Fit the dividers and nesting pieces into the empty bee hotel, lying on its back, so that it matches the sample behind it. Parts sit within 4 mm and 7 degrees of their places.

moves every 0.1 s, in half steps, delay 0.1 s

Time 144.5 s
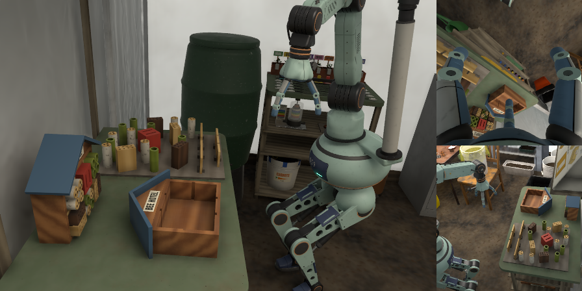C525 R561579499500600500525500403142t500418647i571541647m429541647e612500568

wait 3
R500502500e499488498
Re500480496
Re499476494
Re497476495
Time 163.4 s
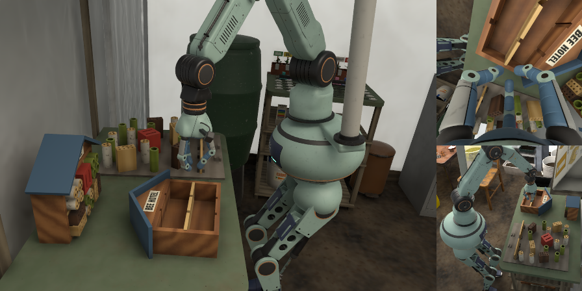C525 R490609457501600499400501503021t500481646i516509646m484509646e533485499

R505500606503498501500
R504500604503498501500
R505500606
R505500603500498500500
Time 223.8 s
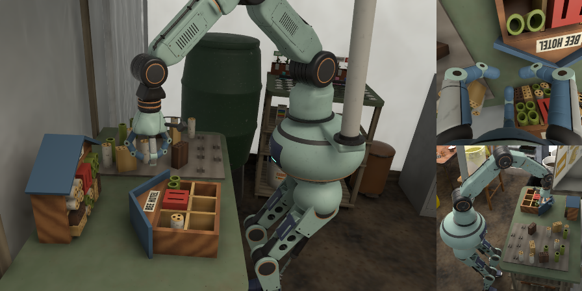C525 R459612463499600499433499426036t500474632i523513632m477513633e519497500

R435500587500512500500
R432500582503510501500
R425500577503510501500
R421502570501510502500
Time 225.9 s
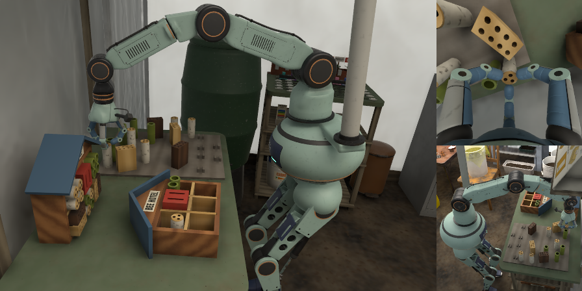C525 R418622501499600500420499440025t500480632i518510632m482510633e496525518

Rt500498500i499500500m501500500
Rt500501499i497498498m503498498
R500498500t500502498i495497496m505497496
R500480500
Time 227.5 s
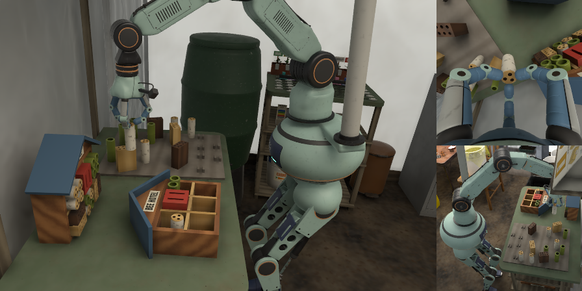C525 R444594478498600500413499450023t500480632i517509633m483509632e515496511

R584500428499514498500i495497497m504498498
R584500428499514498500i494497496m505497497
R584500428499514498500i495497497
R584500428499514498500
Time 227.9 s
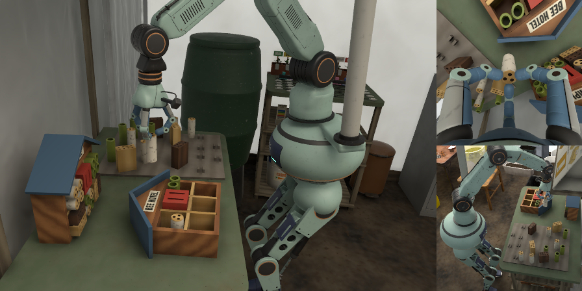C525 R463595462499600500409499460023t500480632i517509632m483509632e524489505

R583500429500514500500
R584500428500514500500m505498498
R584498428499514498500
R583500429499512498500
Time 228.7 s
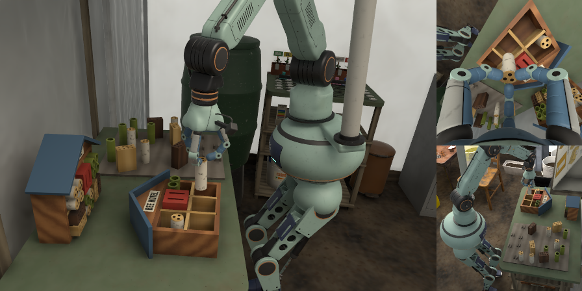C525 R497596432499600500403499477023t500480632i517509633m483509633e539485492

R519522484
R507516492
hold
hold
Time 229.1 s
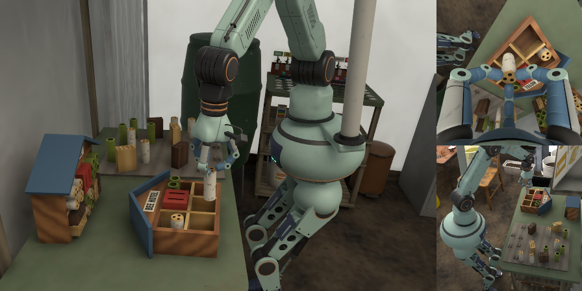C525 R501599429500600500403500477023t500480632i517509633m483509633e540487488

hold
R498516501499500503500
R498536501500502504500
R500550500503502505500
R502558499503502505500
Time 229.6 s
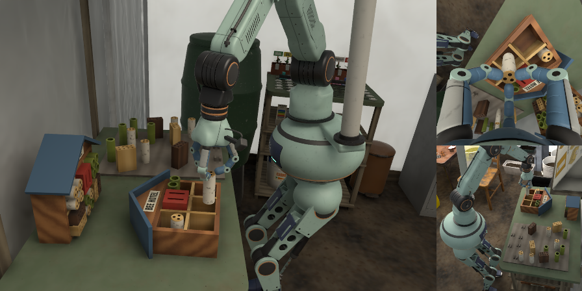C525 R501603429498600500402498478023t500480632i517509633m483509633e539488487

R503566496
R506566495499500503500
R504556495
R503540496t500503498i496498498m504498497
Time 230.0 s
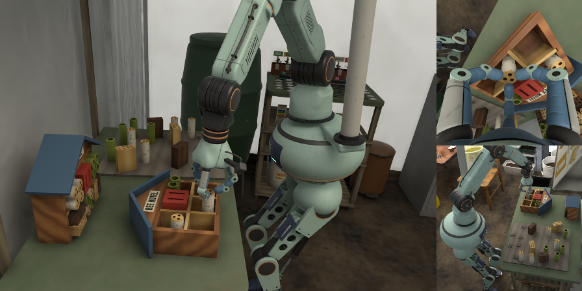C525 R502617428496600501402496479023t500480632i517509633m483509633e537494481

R502520499t500501499i499499499m501499499
Rt500499500i501501500m499501500
Rt500497500i503501500m497502500
Rt500496500i504502500m496502500
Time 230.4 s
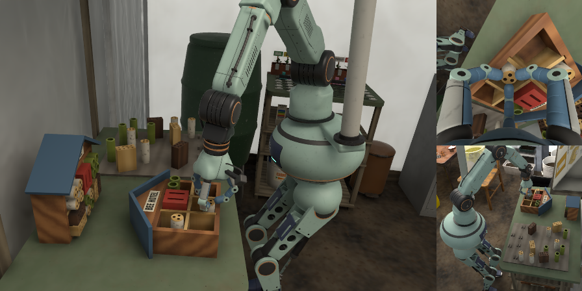C525 R502622427495600501402495479023t500480632i517510632m483509633e536497479

hold
Rm498501500
Rm499501500
Rt500500501
hold
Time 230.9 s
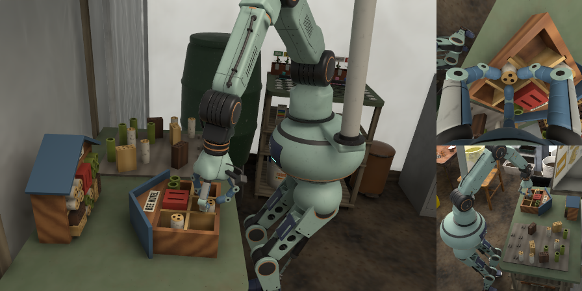C525 R502622428495600501402495479032t500476632i521512632m479512633e536497479

hold
R497478504t500498500i502501500m499501500
R496458513
R490454541m499501500
R483462567
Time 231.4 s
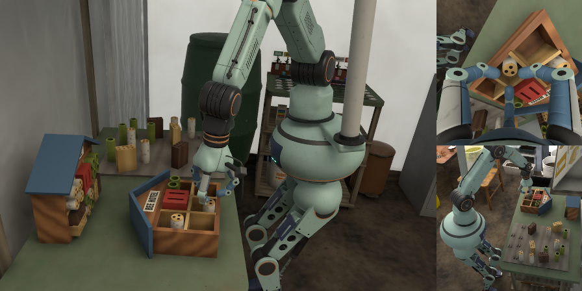C525 R502616430495600501402495478035t500474633i522512632m478513633e537494482

R478478588502498499500
R474492599
R473498601
R472498604501500497500
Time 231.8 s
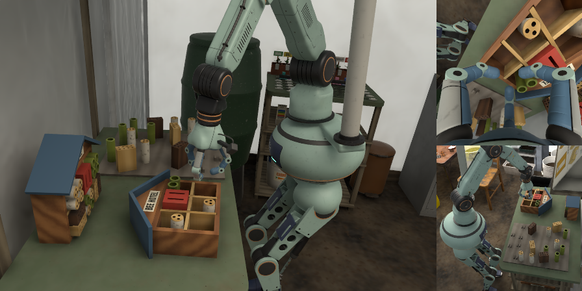C525 R496612449495600501403496478035t500474633i523513633m478513633e536486493

R472498604
R472500604
R473500601500498500500
R473500601
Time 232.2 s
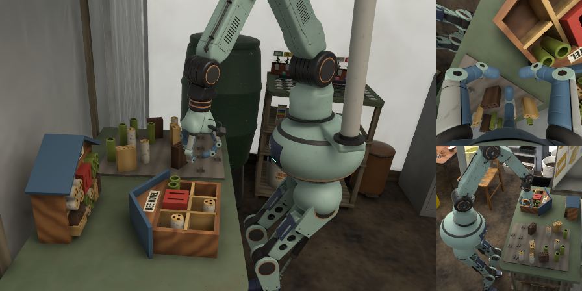C525 R491612472497600500403497477035t500474633i523513633m478513633e534482505

R473500606
R472500604502500499500
R473500601
R473500601502498499500
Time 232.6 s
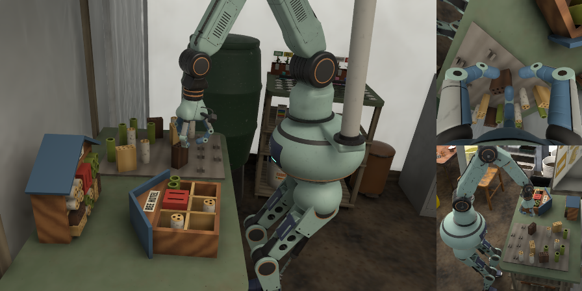C525 R485612495497600500403497477036t500474633i523513633m478513633e532479516

R472500604
R472500604
R472500604502500499500
R472500604
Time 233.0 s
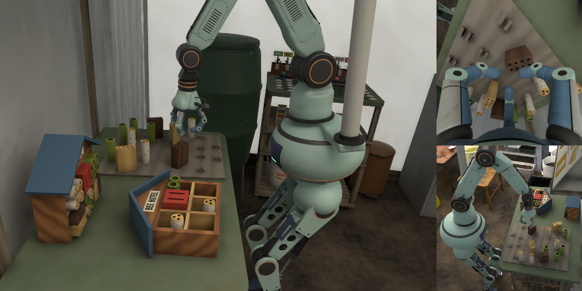C525 R479612517497600500403498475036t500474633i523513633m478513633e530479526

R473500601
R472500604500498500500
R471500602
R473500601502500499500
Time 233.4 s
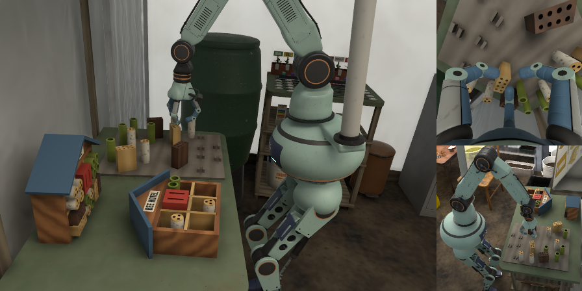C525 R473612540498600500403498475036t500474633i523513633m478513633e527480535

R473502601
R474504599502500499500
R477510591
R481518573500498500500
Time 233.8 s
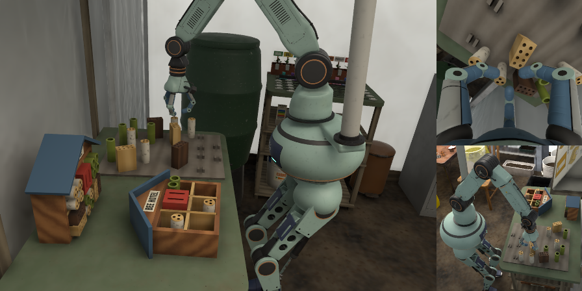C525 R467613562499600500403499474036t500474633i523513633m478513633e523484545

R488526547
R494528523
R496518506
hold
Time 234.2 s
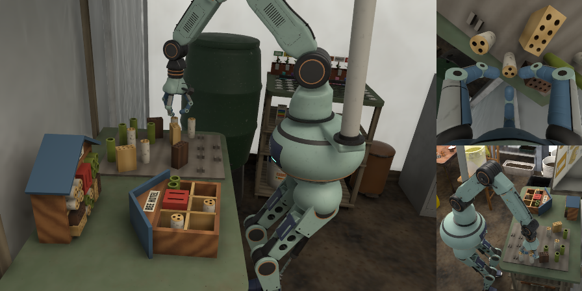C525 R465618571499600500404499474036t500474633i523513633m478513633e519489552

hold
hold
R500516500502502499500
R500528500502504499500t500506500i496498500m505497500
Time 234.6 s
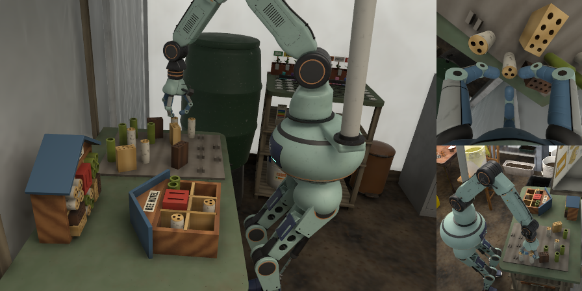C525 R465618571499600500403499474036t500474633i523513633m478513633e519490552

R500522500
R500508500i496498500
Rt500503500i496498500m505497500
Rt500503500i496498500m505497500
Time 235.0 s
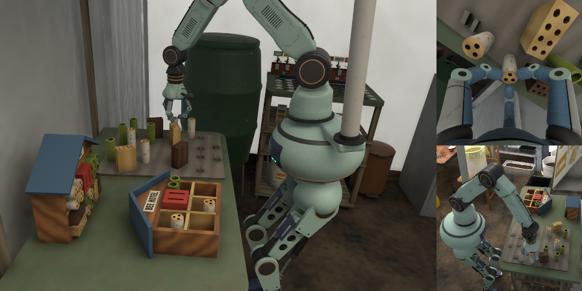C525 R465622571499600501403500475025t500480633i519511633m482510633e516492552

Rt500503500i496498500
Rt500500499i498499499m502499498
Rt500502497i495498496m505497495
R500498500
R500480500i495498497m505497497
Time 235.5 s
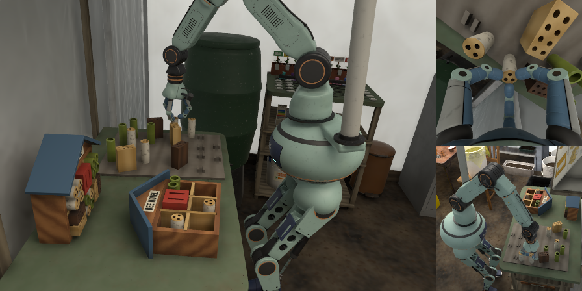C525 R465622571499600501403500475023t500480633i518510633m484509633e517492552

R500458500i495497497
R500432500
R501414497
R503410487
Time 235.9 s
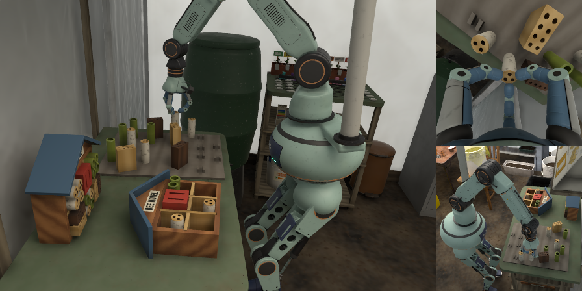C525 R465614571499600501403499475023t500480632i517510632m484509633e521487551

R507420474
R512440444499502498500t500504498i494496497m506497497
R517462419499504498500t500505498i494496496m507496496
R521480401500504500500t500503498i495497497m505498497
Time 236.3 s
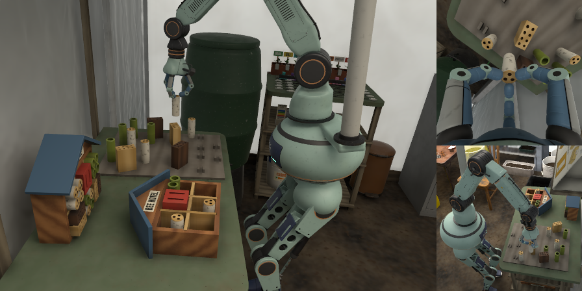C525 R467597565499600501403500476023t500480632i517510632m484509633e531478545

R523494396498504501500
R524500393497504499500
R525500395499504498500t500504498m505497497
R525502395500504500500i494496496m506496496
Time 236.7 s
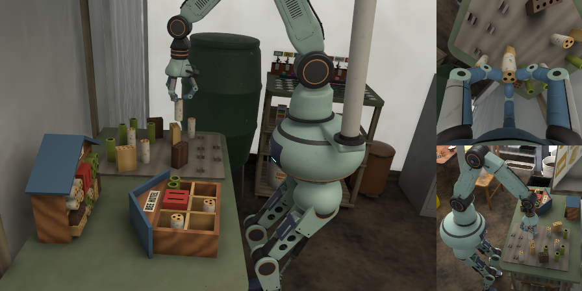C525 R471594543499600501402499479023t500480632i518510632m484509633e537474537

R523500396498504501500t500505497i493496495m507496495
R523500396497506499500t500505498i494496496m506497496
R523500396t500505497i493496496m507496496
R524500398497504499500
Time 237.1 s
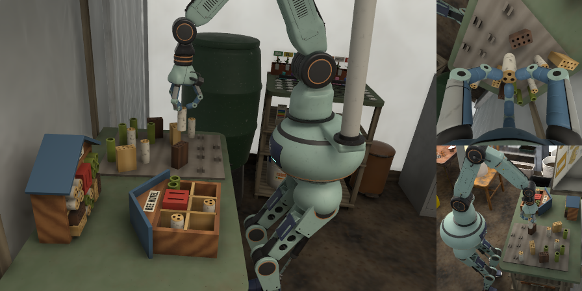C525 R477594519499600501402499483023t500479632i518509632m484509633e540473529

R523500396498506501500
R525502395500506500500
R523502396499506498500
R523500396497504499500
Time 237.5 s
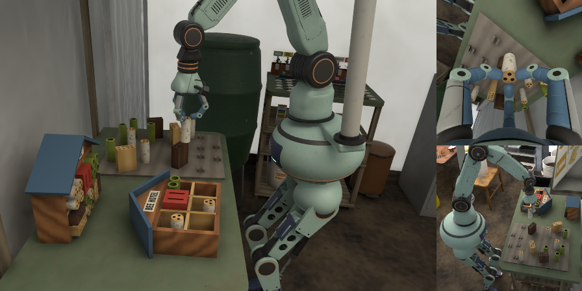C525 R482594497499600501401499486023t500480633i518509632m484509633e541473522

R523500396497504499500
R523500396498504501500
R521500397498504501500
R523500396497504499500
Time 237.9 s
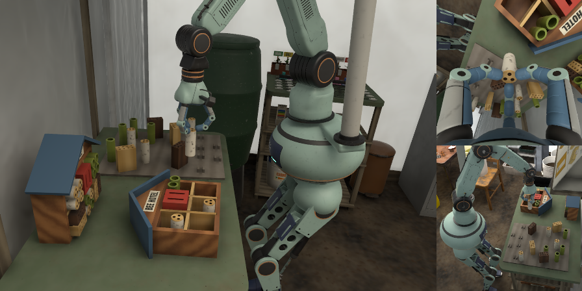C525 R487594474499600501401499490023t500480633i518509632m484509633e540475513

R524502398499504498500
R524502398500504500500i494495495
R522504399498504501500i495495496m505496496
R520508411t500504498i496496497m505497497
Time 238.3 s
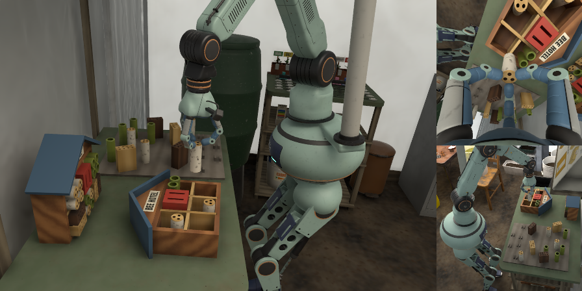C525 R492595451499600501400499493023t500480633i518509632m484509633e540480502

R516514427497502499500i495496496m505496496
R510518454i495496497m504497497
R505522475i496497497
hold
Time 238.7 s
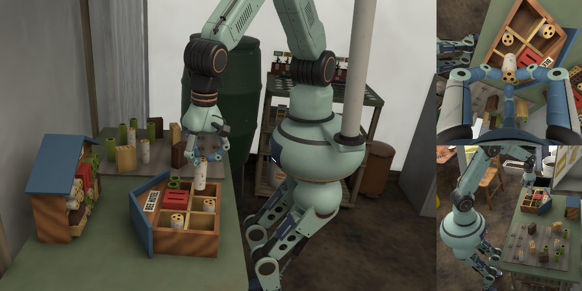C525 R496597436500600500400500495023t500479633i518509632m484508633e539485493

R499504498
hold
hold
R499516503502500499500
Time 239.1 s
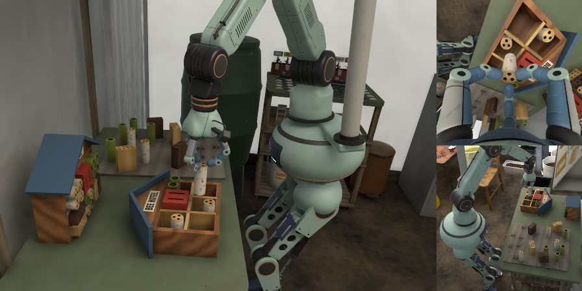C525 R496599434500600500400500495023t500479633i518509632m484508633e538486491

R497534504504500498500
R496550502504500498500
R498558501504498498500
R497568504
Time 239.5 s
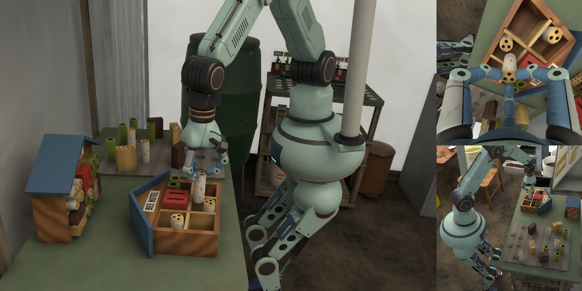C525 R495607435501600502400501495023t500479633i518509632m484508633e536489489

R495570507502500499500
R495558507
R497538504t500503498i497497498m502498498
R498518501t500501499i499499499m501499499
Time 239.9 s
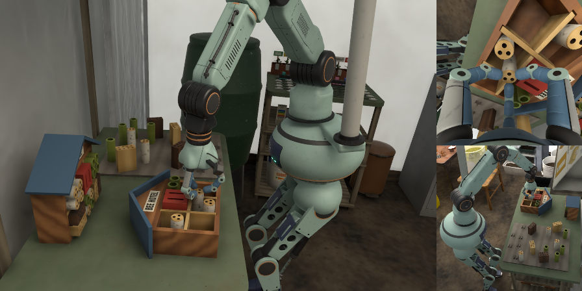C525 R494621436502600503400502494023t500479633i518509632m484508633e531497484

Rt500499500i501501500m499501500
R500502500t500497500i503502500m497502500
Rt500496500i504502500
Ri502501500m497502500
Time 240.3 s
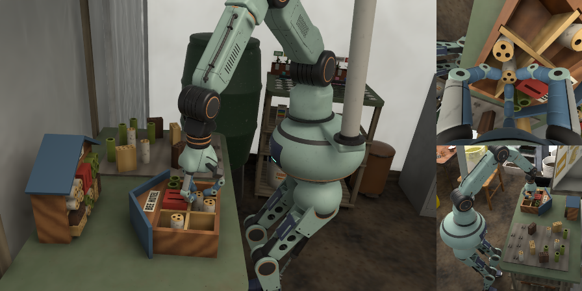C525 R494622436502600503400502494026t500477633i519510632m483509632e530498483

Rt500499500i501501500m497502500
hold
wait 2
R497476504t500499500i502502500m498502500
R493456513500502500500
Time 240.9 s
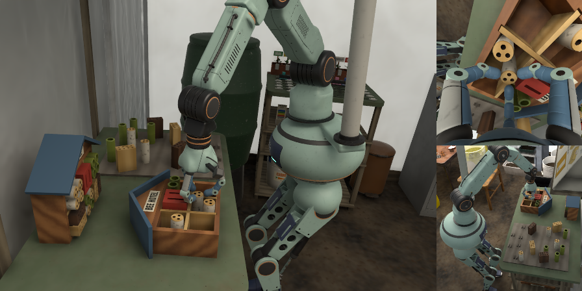C525 R494622436501600503400502494032t500475633i521511632m479511632e530498483

R477454539500504500500
R459462564500506500500t500499500
R445476582500508500500
R442490588500508500500
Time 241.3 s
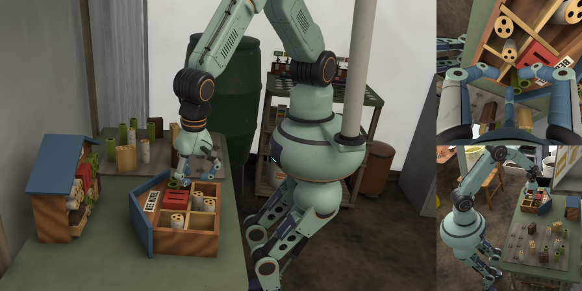C525 R489613444501600503400501497036t500474633i523513632m478513632e531492491

R439498592498508501500
R440500594499508503500
R438500594501508502500
R441500591501510502500
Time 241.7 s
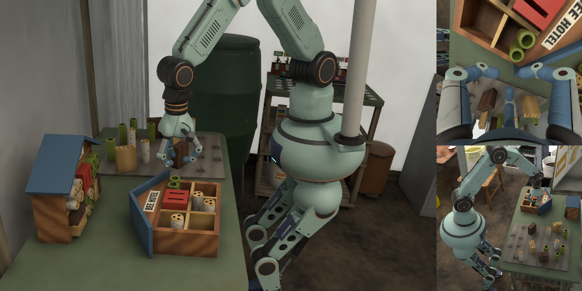C525 R476612464501600501400501503036t500474633i523513632m478513632e526490501

R440500594501510502500
R440500594500510500500
R438500594500510500500
R441500591501510502500
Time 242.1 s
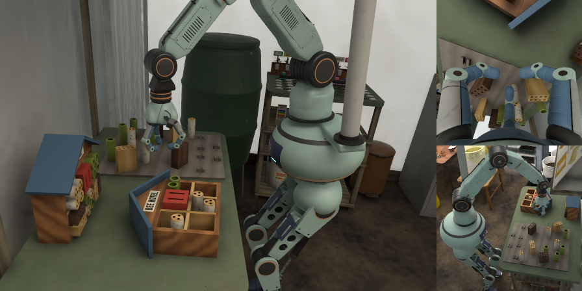C525 R463612484501600501401501511036t500474633i523513632m478513632e520490511

R439500592501510502500
R439500592501510502500
R439500592499510503500
R439500592499508503500
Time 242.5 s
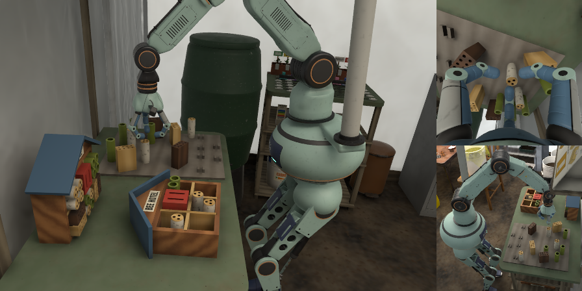C525 R450612505500600501402500518036t500474633i523513632m478513632e514494520

R440500594501508502500
R443504590501508502500
R447510581500508500500
R454518568500506500500
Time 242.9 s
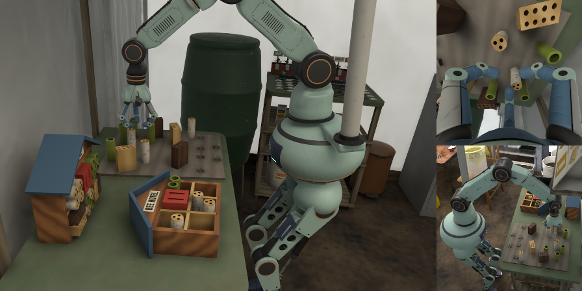C525 R437612525499600500403499524036t500474633i523513632m478513632e508499530

R469526545501504502500
R485528523501504502500
R496518509
hold
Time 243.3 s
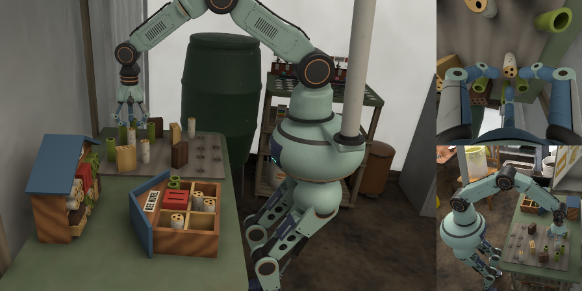C525 R430617535500600500404500528036t500474633i523513632m478513632e503507535

hold
hold
R500516500
R500530500t500505500i496498500m504497500
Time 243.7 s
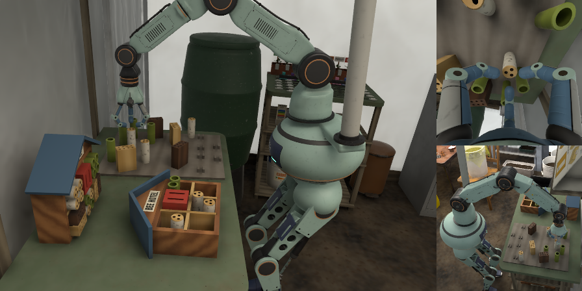C525 R430618536499600500404499528036t500474633i523513632m478513632e503507535

R500524500
Rt500505500m504497500
R500502500t500503500i496498500m504498500
Rt500503500i496498500m504498500
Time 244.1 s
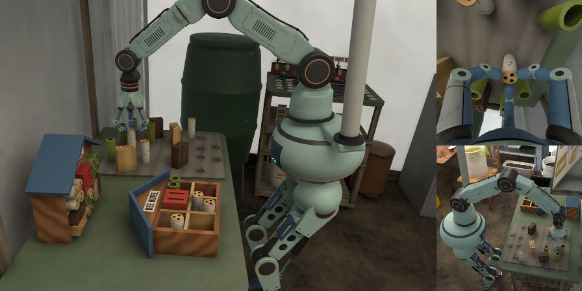C525 R430622536499600500404499528027t500479633i519511632m481510632e502509535

Rt500503500m504498500
Rt500499500i501500500m502499500
Rt500501498i498498498m503499498
Rt500502498i495497497m505497497
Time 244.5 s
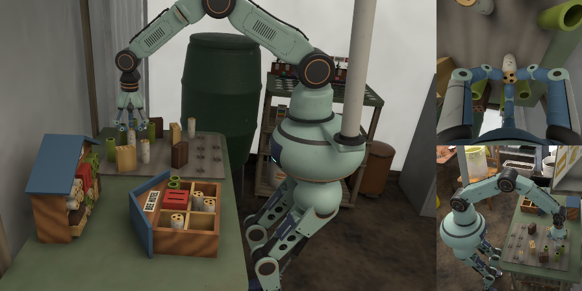C525 R430622536499600500404499528023t500480633i518510633m484509633e501509535

hold
R500496500
R500480500t500503498m505498497
R500458500
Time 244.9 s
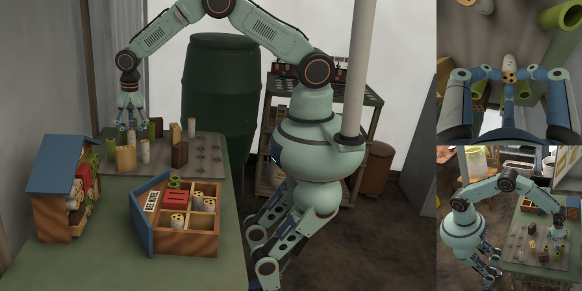C525 R430621536499600500404499528023t500480632i518510632m484509633e502509535

R500432500
R501414497500498500500
R503410489
R510420475500498500500
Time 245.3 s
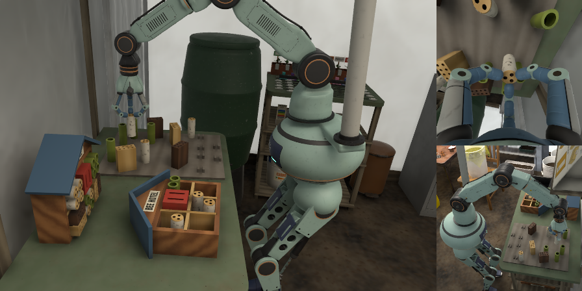C525 R430606535499600500404499528023t500480632i518510632m484509633e506502535

R520442447500492500500
R531462421500488500500
R539482406499484498500
R540494403499484498500
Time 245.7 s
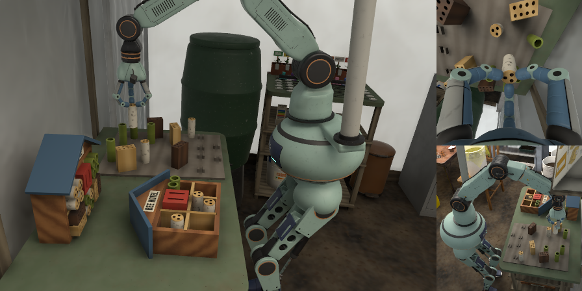C525 R435595522499600500402499521023t500480632i518510632m484509633e513494530

R540500403500482500500
R540500403500480500500
R539500401499480498500
R539500401499480498500
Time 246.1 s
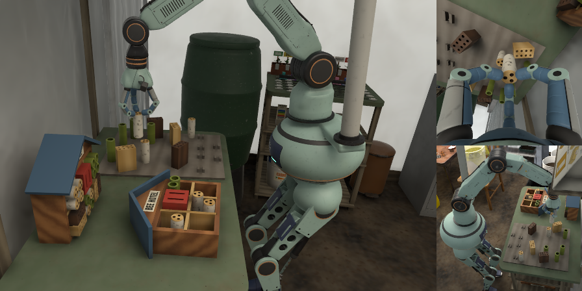C525 R444594501499600500400499507023t500480632i518510632m484509633e518490521

R540500403500478500500
R540500403500478500500
R541500400499478498500
R541500400497478499500
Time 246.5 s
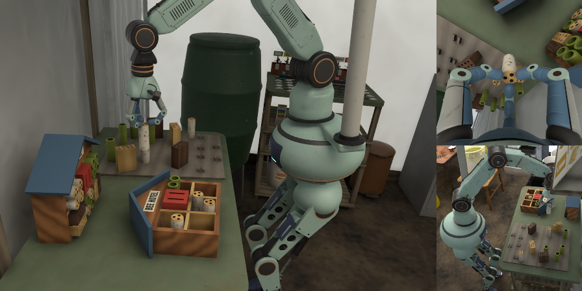C525 R453594479499600501400499491023t500480632i518510632m484509633e521489512

R539500401498476501500
R541500400500476500500
R540500403499480498500
R539502401497480499500
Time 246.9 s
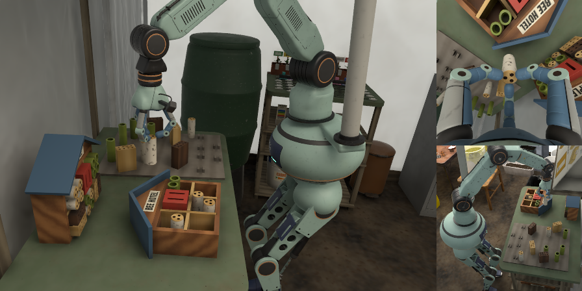C525 R462594458499600500403499474023t500480632i518510632m484509633e524490503

R539502401498480501500
R538500404500482500500
R540500403499484498500
R539504406499484498500
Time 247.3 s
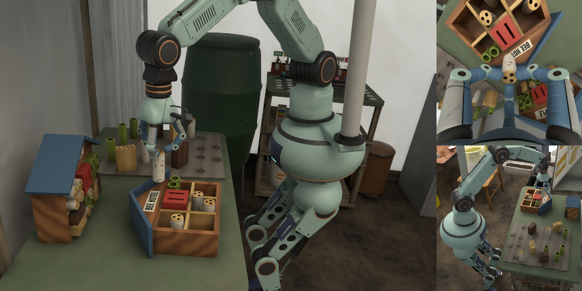C525 R470594436499600500408499461023t500480632i518510632m484509633e527494492

R534508417498488501500
R528514432498492501500
R518518457
R511522477
